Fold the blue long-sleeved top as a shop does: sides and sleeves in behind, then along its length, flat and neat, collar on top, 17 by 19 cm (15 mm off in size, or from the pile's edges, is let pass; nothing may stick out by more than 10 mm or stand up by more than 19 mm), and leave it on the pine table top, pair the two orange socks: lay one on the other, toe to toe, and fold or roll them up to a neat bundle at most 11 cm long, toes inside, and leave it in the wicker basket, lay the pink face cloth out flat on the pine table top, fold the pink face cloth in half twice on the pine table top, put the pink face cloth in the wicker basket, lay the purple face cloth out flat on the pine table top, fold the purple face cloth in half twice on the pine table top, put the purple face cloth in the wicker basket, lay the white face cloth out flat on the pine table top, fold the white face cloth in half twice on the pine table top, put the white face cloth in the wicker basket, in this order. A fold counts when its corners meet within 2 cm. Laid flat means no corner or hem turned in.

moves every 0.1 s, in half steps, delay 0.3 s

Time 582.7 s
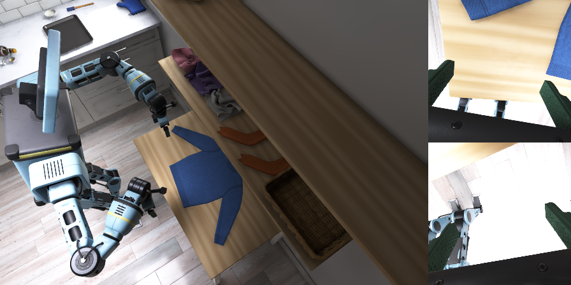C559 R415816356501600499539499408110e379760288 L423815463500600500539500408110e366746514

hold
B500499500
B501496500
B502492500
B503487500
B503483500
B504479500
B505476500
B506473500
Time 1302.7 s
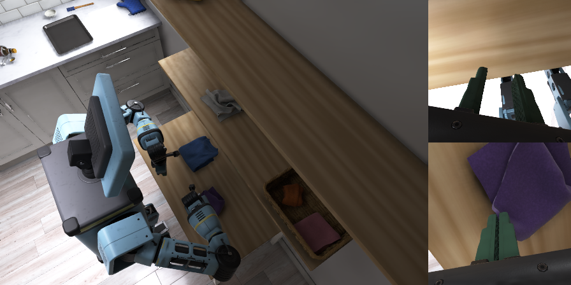C559 R475846357517598509589481542002e498769287 L425830405500600500512500401032e387787471

R478498521505524486500
R484498522505526486500
R488500521503524490500e496520545
R492500523501522492500
R495500524500520493500
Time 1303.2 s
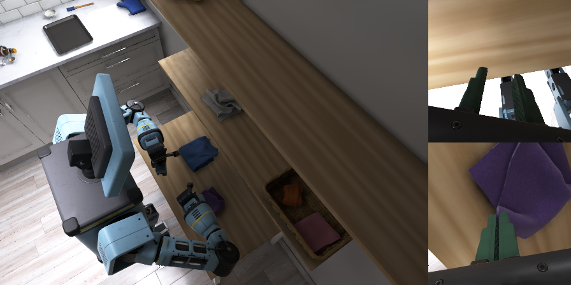C559 R472846360525597508592474531002e498773292 L425830405500600500512500401032e387787471

R497500522501520494500
R498502521500520497500
R498502521500518497500
R502502523500518500500
R504502522500516500500
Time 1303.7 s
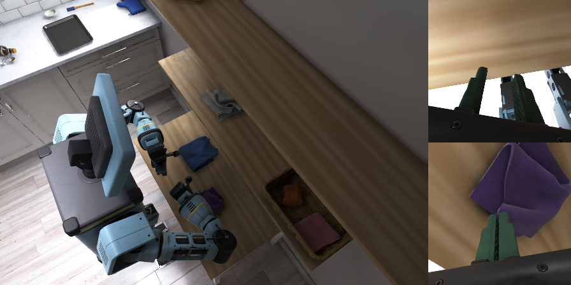C559 R470845366533594504594466510002e496779303 L425830405500600500512500401032e387787471

R502502513500510500500
hold
hold
hold
R499500498501496494500 L520502507495512496495
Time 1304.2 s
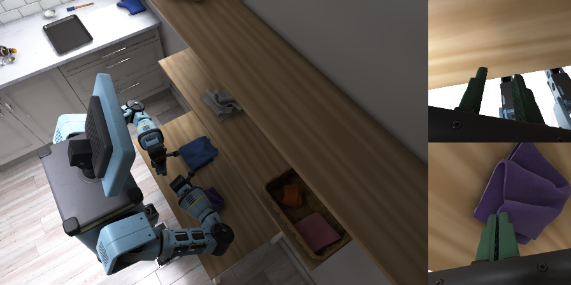C559 R470846372534594499594466496002e494781310 L425830405500600500512500401032e387787471

R498502497500492490500 L541504512490522493490
R498502497502492489500 L549504509488526494500
R498502497502492489500 L548506505488526494495
R498504497499490488500 L550508501487526492500
R498504497499490488500 L549510496487526492495
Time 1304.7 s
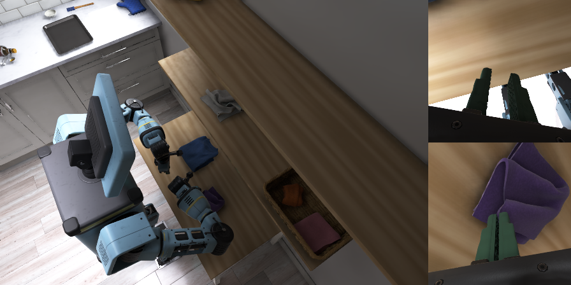C559 R470846371539592500592461499002e494782310 L431831406503600495501495400022e386786472

R498502497501492487500 L550512491487528492500
R498502497501492487500 L549512489487526492497
R498504497501490487500 L549512486488526494500
R498504497501490487500 L548512485488526494500
R498502497503490488500 L547516480487526492500
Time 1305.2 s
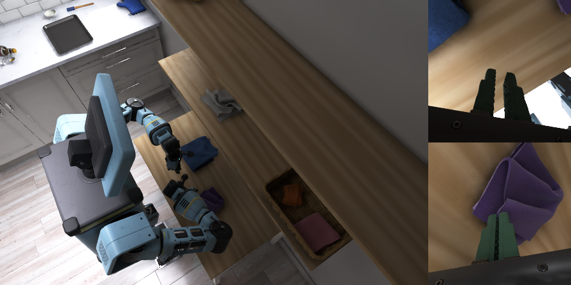C559 R469847370549587504587451507002e493783312 L445833405507598481475484405008e388785472

R498502497503488488500 L548518475487526492500
R498504497502486486500 L551520468489526491500
R498502497504486485500e498498511 L553522461489526491492
R498502497504486485500 L554526456488526494500
R498504497502488486500 L556526452488526494500
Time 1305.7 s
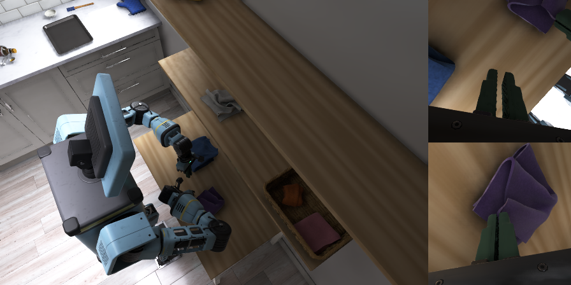C559 R469848369558580512579441515002e492784313 L459837400507594468451476417008e394786467

R496504495502488486500 L557530446487526492500
R498502497503488488500 L554528448489524491500
R499502498502492493500 L532516469494516495500
L512504489
hold
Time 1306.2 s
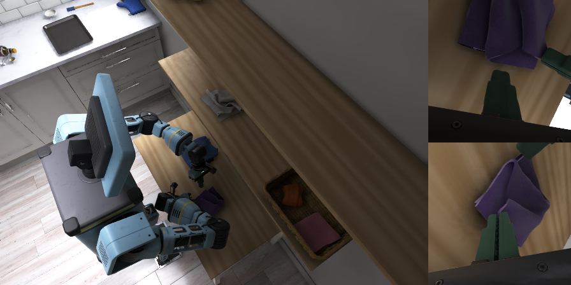C559 R468848368567571522568430522002e491784316 L474845386504590456430471435000e406790454

hold
hold
hold
L503504478
L507506458
L507508458
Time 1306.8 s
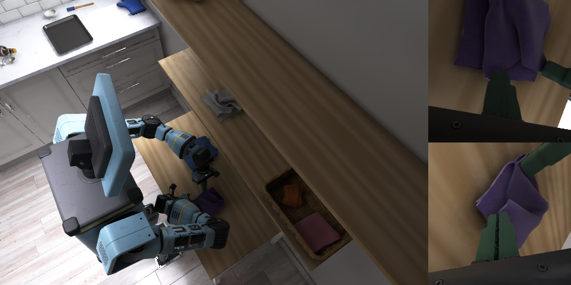C559 R468849368567570524566429523002e491784316 L477846384503589454426471439000e409791449

L504512472
L502516486e506500488
R498500501 L502516493
L502514499
L500514500
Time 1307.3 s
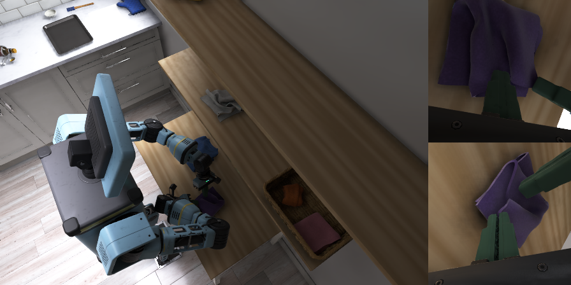C559 R468849368567570524566429523002e491784316 L478848376503589454427471439000e412792443

R500500500500500497500 L505506506500500497500
L508500511502500496500
L512500516503500498500
L514502519503500498500
L514500519502500496500
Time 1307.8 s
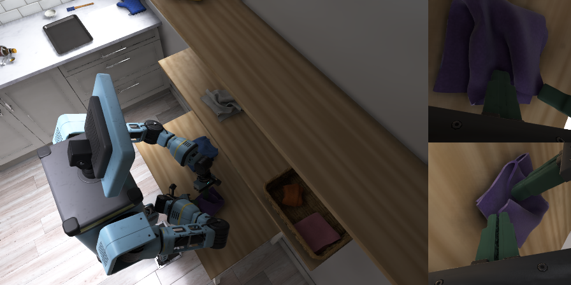C559 R468849368568570524566428523002e491784316 L479851375504589454426472439000e412792442

L514500519504500495500
L513500518
L510500517503500498500
L508498511
hold
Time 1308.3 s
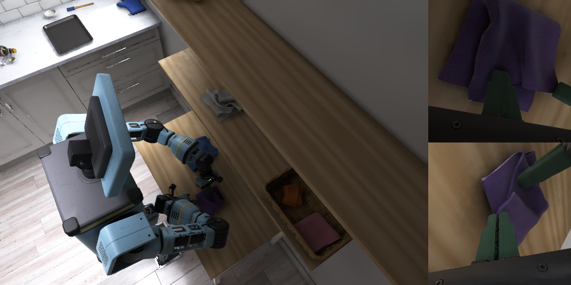C559 R468849368568569524565428523002e491784316 L483851380507590457425476438000e413791443

L500500500
hold
R501500502
R507498512 L500500500499508508500
R512496526 L501500502499516518500
R514496532500500497500 L502498499498520524500
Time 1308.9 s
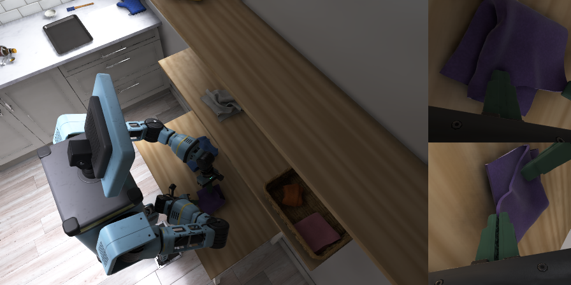C559 R468849368568569524565428523002e491784316 L484851383508590458425478438000e413791444

R514498532 L499498498497518522500
R512502531 L497498500499512513500
R514504529e500492517
R510508525 L500500500
R509510519
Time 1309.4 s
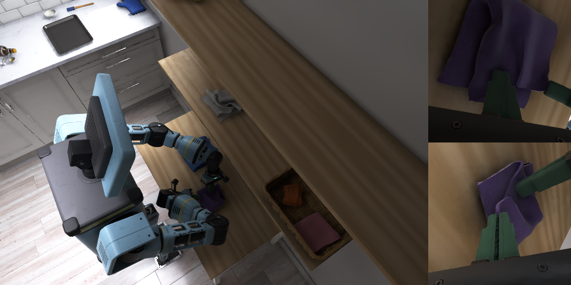C559 R471848375569568524564427523002e491784319 L484851383487589456422464449000e420787435

R504514509 L500498500
R501514504
R500516500
R500516500
R500512500
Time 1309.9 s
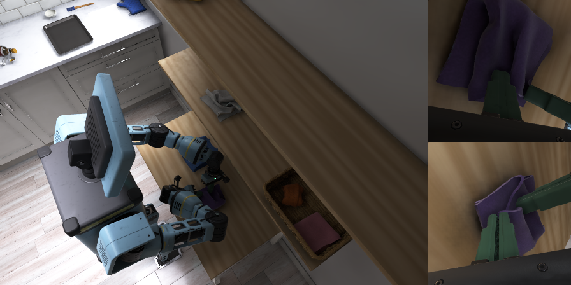C559 R473851380569568524565427523002e490783323 L484851383486589457422463450000e421786434

hold
hold
hold
L504500502
L508500504
L511500505500500497500
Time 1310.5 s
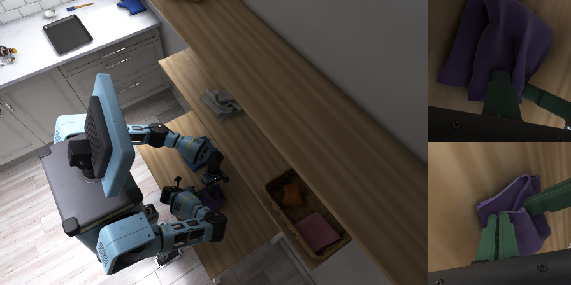C559 R473854381569568524564427523002e489785323 L484851383486589457422463450000e421786434

L512500506502500493500
L513500511502500493500
L513500511502500493500
L514500509504500492500
L514498509502500493500
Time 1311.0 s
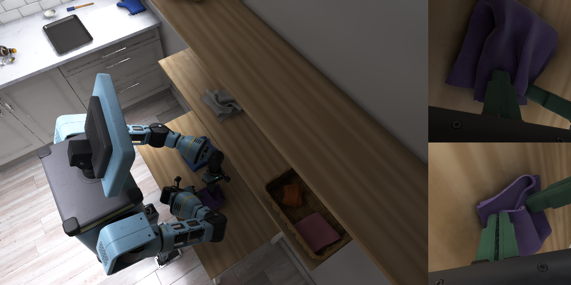C559 R473854381569568524564427523002e489785323 L486851383488590458421466450000e422786433

L509498506502500496500
L504500502
hold
hold
L500488497498500501500
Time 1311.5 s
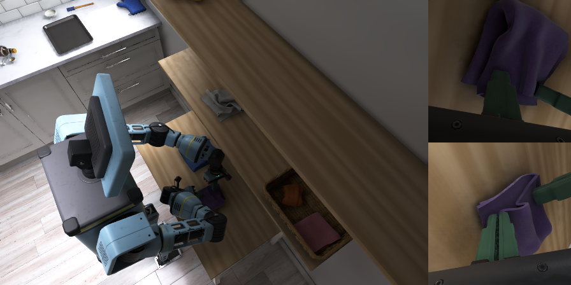C559 R473854381569568524564427523002e489785323 L489851386493591460419472449000e422785434

L499478496498500504500
L495482494
L489496488
L486502488
L486504488
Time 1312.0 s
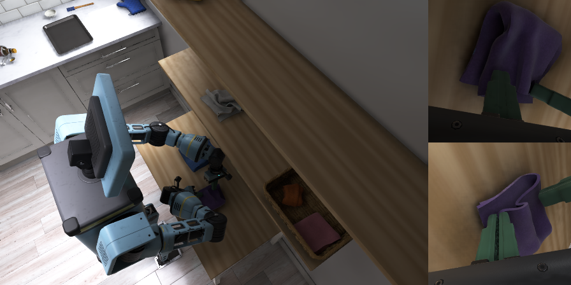C559 R473854381569568524564427523002e489785323 L489848385492591459419470449000e422784434

L490508493
L496514498
L500514500
L500512500
L505508504
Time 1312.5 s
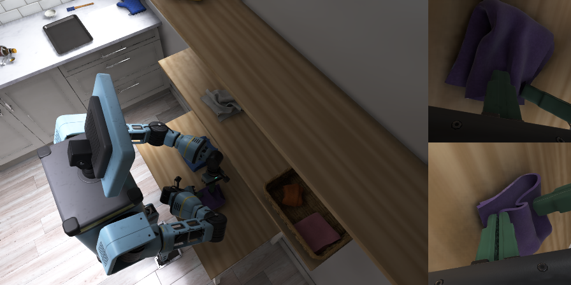C559 R473854381569568524564427523002e489785323 L486849383492591459419470449000e421786435

L512504506
L517498510
L518498511
L518498514502500496500
L517498513503500490500e501490509
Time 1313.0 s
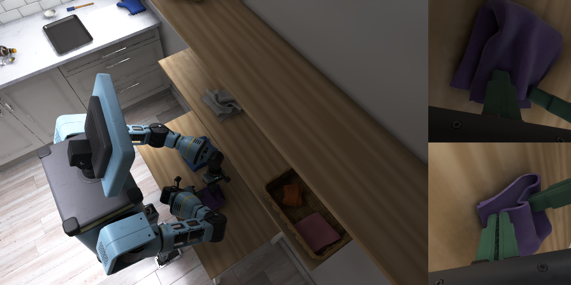C559 R473854381569568524564427523002e489785323 L488851384491591459419470449000e421786433

L515498511505500489500e499492516
L511498509505500489500e498496511
L508500507e498500507
hold
hold
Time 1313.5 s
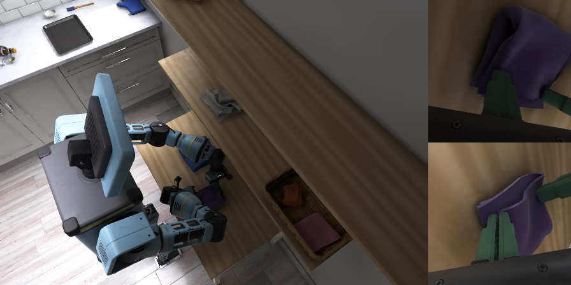C559 R473854381569568524564427523002e489785323 L492851387497592462418476449000e423784433

R500500500
hold
R497492502500508503500
R494486502499518508500
R492490503497524510500
R492496503497524510500
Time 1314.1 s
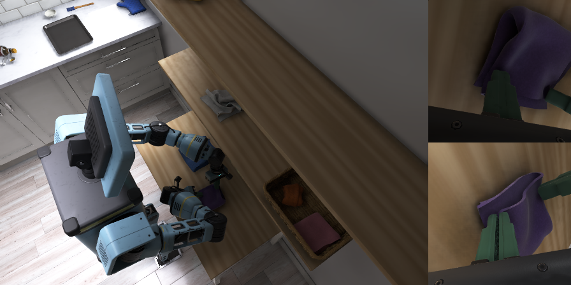C559 R473854381569568524564427523002e489785323 L493850388499593462417478448000e422784434

R490500503498524511500
R488502504498524511500
R492502503499514506500e492504513
hold
R500500500500502500500
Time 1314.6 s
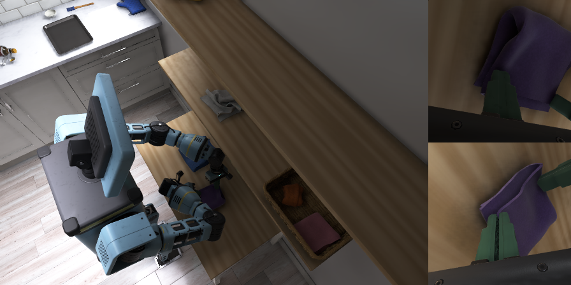C559 R471852381566575509574434509002e487788324 L493850388499593462417478448000e422784434

R500500500
hold
R500500500500500500510
R497500500500500500506
R494500499500500500505
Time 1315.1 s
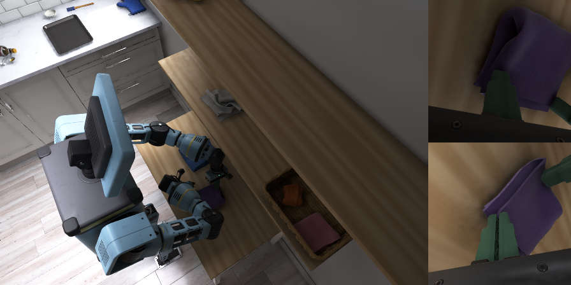C559 R470852382564577504576436504002e485788326 L493850388499593462417478448000e422784434

R494500499
R494500499500500500507
R493500500
R493500500500500500506
R494500499
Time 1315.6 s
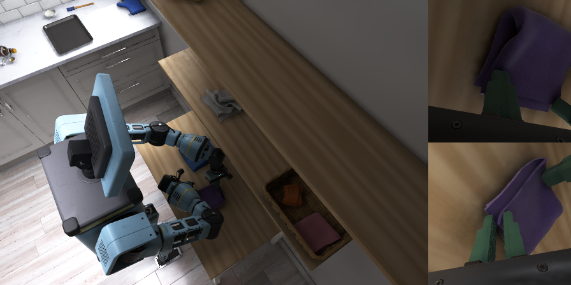C559 R469852382564577504576436504011e485789326 L493850388499593462417478448000e422784434

R494500499
R493498500 L500494500
R494496502 L498486501
R496494501 L495480504
R496492498500498500506 L492480506
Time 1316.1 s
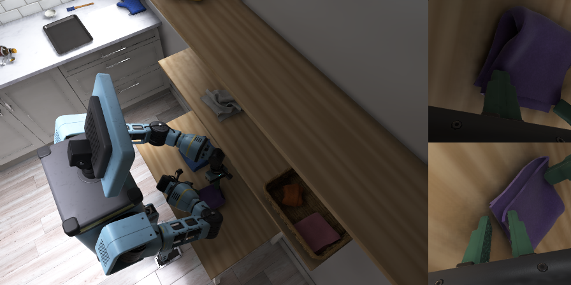C559 R467852381564577504576436504022e484789327 L493850388499593462417478448000e422784434

R498486494500488503500 L484482509501498494500
R505482489501476504506 L472486516503498490500
R510476480502472506500 L450488524502500489500
R516470471500472507504 L434486531500500490500
R520462463500472507500 L414488538500500490500
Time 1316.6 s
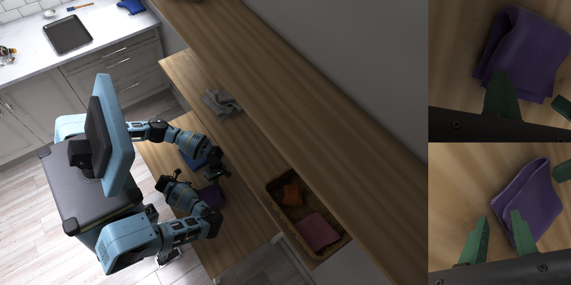C559 R466850381564577505577436506028e485788326 L492846389500593463417479448000e420783440

R522462462501474504500 L409490539500500490500
R514476475500484503500 L442496525
R504492492 L480500507
Re502494503
hold
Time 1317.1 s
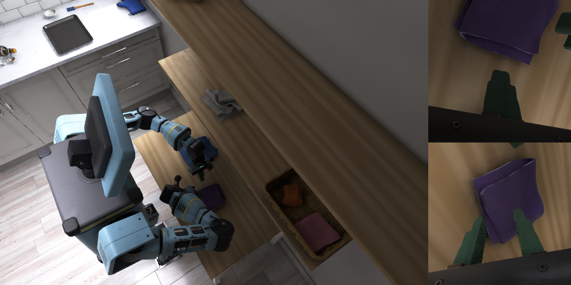C559 R471841373555580523576441528036e496777311 L472842398511593464416490447000e402786461

hold
R513514483503492490500 L506500474496508495500e511500492
R526526468507482480500 L513502446490516490500e516506481
R528528467511478477500 L514504441487518489500
R522522479509480479500e496512461 L510504446487516489500
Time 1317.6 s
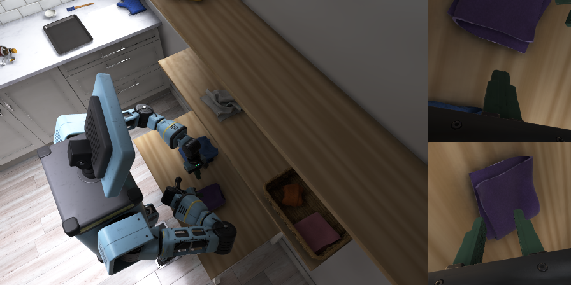C559 R471840372554581524575441529036e497775310 L469842399511593464416490447000e400786463

R515520489505484486500e494516465 L504508455487510489500
R509518496502488496500e496510471 L502510459487502492500
R510516500502490499500e497504475 L501512464485498493500
R508514501500492500500e495506479 L500512470485498493500
R506512501500496500500e494510482 L500510480
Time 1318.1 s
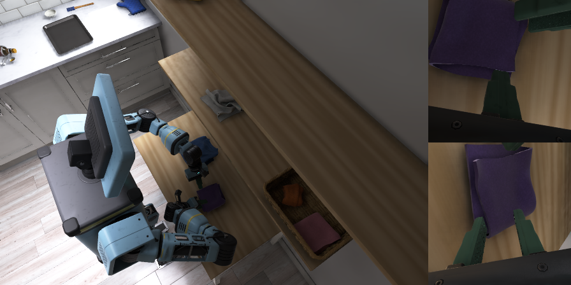C559 R477846366562568539558427536036e497777299 L472843385514587453409493460000e403790458

R501512502e493512488 L499510488497500500500
R501510502e495510494 L500508493
R501506502 L500508497
R500506500
hold
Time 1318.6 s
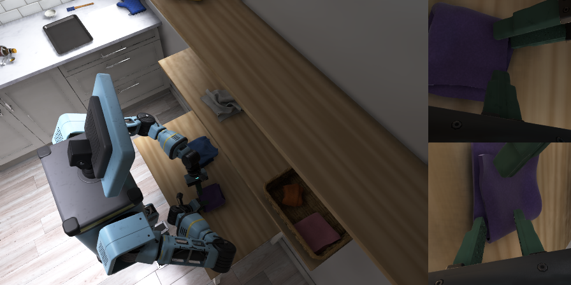C559 R479850366560568543556427540036e495779294 L472846378518582446409493460000e401794455

hold
hold
L506504491
R500502500 L511508482
L509512486
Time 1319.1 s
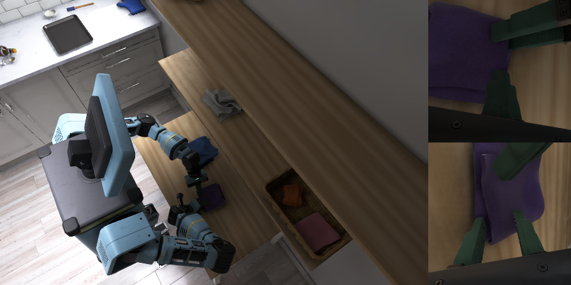C559 R479851366560568543555427539036e495780294 L472847378518582445409493460000e401795454

L505514494
L502514499
L500510500
L501506502
L502502503
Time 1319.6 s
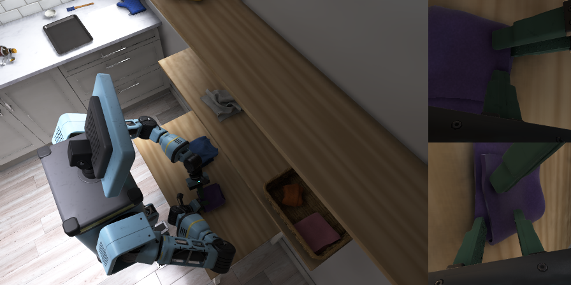C559 R479851366560568543555427539036e495780294 L474850375518582445409493460000e403796451

L501500504
L500500507
L500500510
L499500513
L499500516
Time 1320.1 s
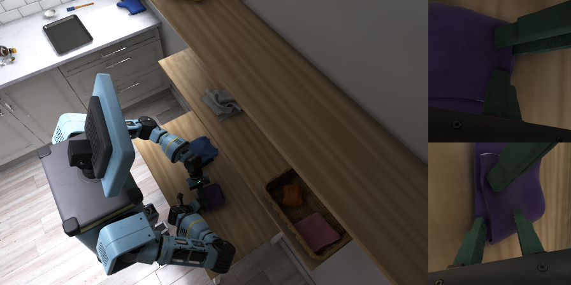C559 R479851366560568543555427539036e495780294 L474851376518582445409493460000e402796451

L499500516
L499500508
hold
hold
R496492498500500500497 L501492502501500502500
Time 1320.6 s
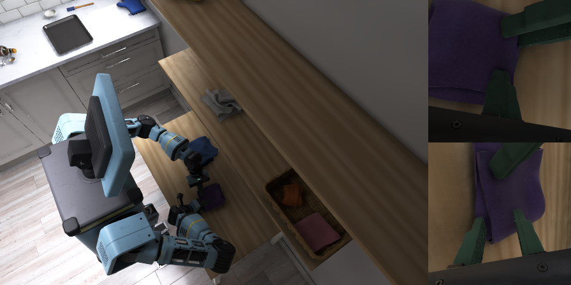C559 R479851366560568543555427539036e495780294 L474851379518582445409493460000e401796453

R495484496500500500494 L502482503502500506500
R495484496 L505478504502500506500
R492488499500500500490 L506484505503500508500
R486492508500504500500 L516486508505500514500
R478494521500508500490 L524488512507498520500
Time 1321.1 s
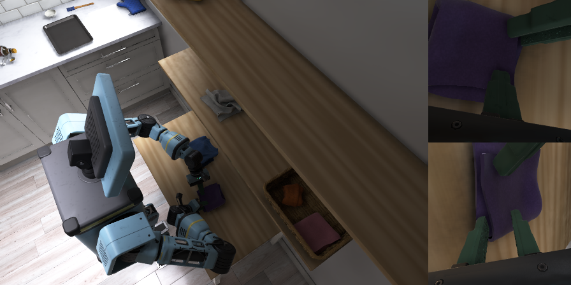C559 R478849365560568543555427539030e495779294 L474849380516583446409491460000e402795453

R475498533500508500500 L529490513509496523500
R472498540500508500500e486526559 L534492512508494524500
R475500543500510500500 L533496511506496518500
R480502544500510500497 L526500508504496512500
R487502547500510500500 L524500505504496509500
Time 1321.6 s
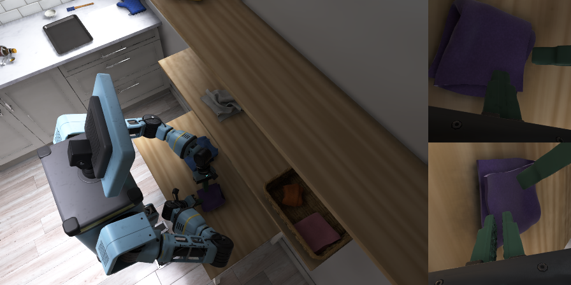C559 R473848370562568539557427536009e494783300 L480845382503587451412479457000e410790449

R490504544500508500495 L521500505504498509500
R495508538500508500500 L517502503504498509500
R502510526500508500500 L510504503504498509500
R503512515 L506504501502498506500
R505514506500502500500 L504506502
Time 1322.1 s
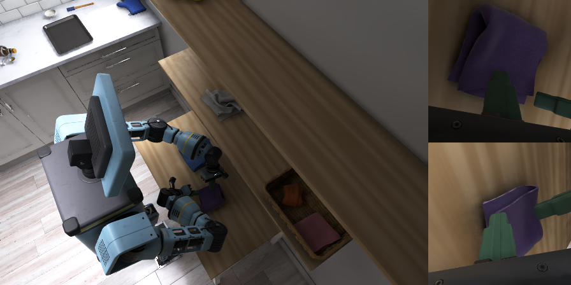C559 R469848383565568534561427531000e488790314 L487845384494589454417470454000e419785440

R507520502 L501510502
R507522502e498500504 L501510502
R503514500 L500506500
hold
hold
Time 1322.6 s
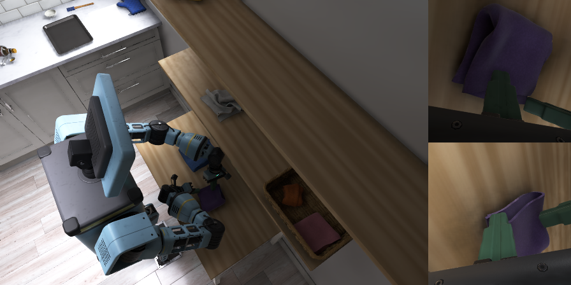C559 R470853386566568531562427529000e486792317 L488847384491589455418468452000e422784436

L500510500
L500516500
L500516500
L500510500
L503506500
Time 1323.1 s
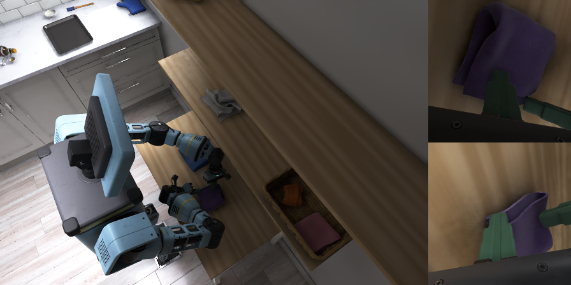C559 R470854386566568532561427529000e486792318 L488849385491589455418468452000e422784435

L505502504
L510498507
L513498508
L509500506
R500502500
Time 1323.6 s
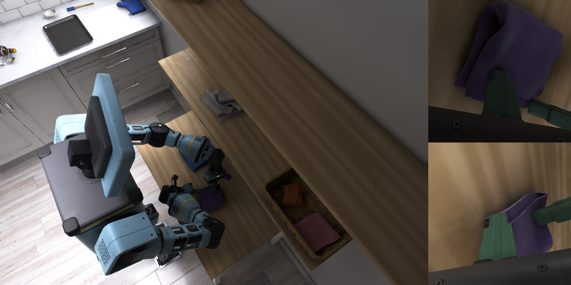C559 R470854386566568532561427529000e486792318 L489851385491589455418468452000e422785433

hold
hold
R500496503
R498490504
R497484502
R496482498500500500510
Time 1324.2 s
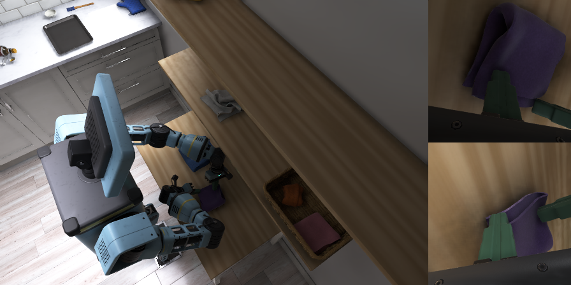C559 R470854386566568532561427529000e486792318 L490851386491589455418468452000e423784432

R499478488500498500509
R501472477500496500514
R506470468500496500500
R509472461500496500514
R513478461498496501500
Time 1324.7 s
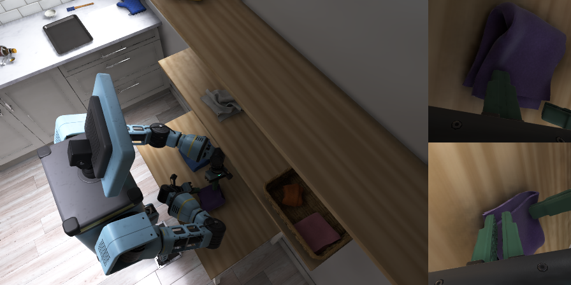C559 R469849385566568532561427530008e487790317 L490851386491589455418468452000e423784432

R519486461498494504508e523470456
R523492461498494504500e520468453
R523494461498496504500e516474451
R514496475e508484470
hold
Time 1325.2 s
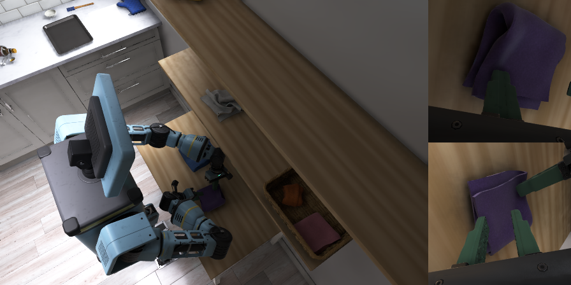C559 R473843374563570535561428533030e493784307 L490851386491589455418468452000e423784432

L500498500
hold
R498504504500500500488
R486510528500504497500
R473518554502506496485
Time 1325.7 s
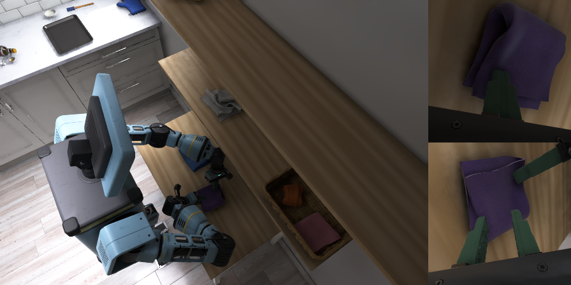C559 R476842370561571535562429535030e495780300 L490851386491589455418468452000e423784432

R471520558502506496500
R477518549502506496500
R487516539500506497500
R495516531500504500493e488510534
R499516523e491504521
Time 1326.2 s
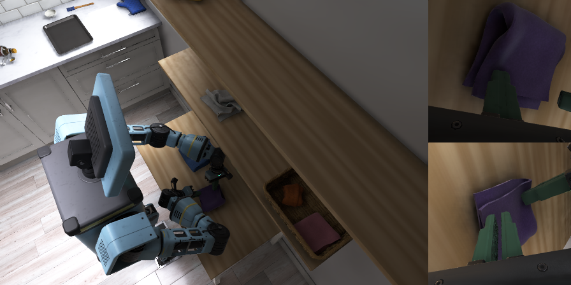C559 R470846380565569533561427531007e491787311 L490851386491589455418468452000e423784432

R500516517e492506513
R500516510e493506508
R501518502500500500500e494506502
R503516500e496506501
R500516500e496506501
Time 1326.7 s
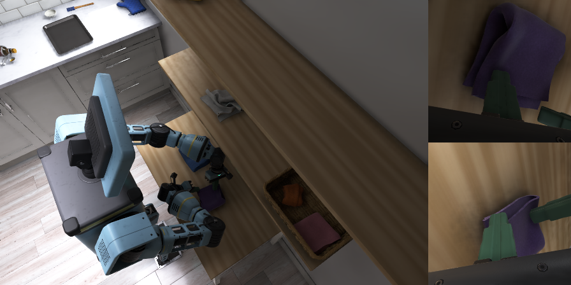C559 R469851387566568532562427530000e486791319 L490851386491589455418468452000e423784432

R499510498
hold
hold
hold
L500502500
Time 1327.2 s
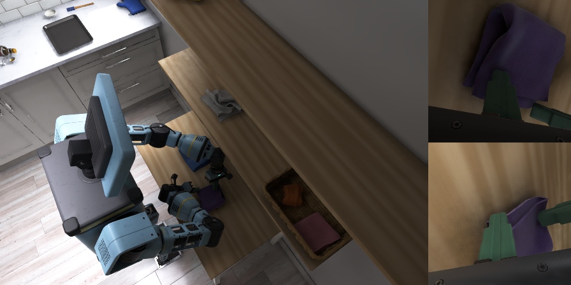C559 R469854387566568532561427530000e485792319 L490850386491589455418468452000e423784432

L501502502
L504502502500500497500
L505502504502500496500
L505502504504500495500
L506500505502500493500
L508498507502500493500
